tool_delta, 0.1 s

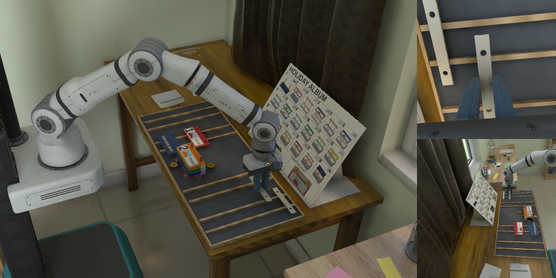R 167 1050 1154, 0 100 -1, -92 0 -40, 15. Camera 1112, 0 60 80, 100 -1 0

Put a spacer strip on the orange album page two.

R453526488499499500485
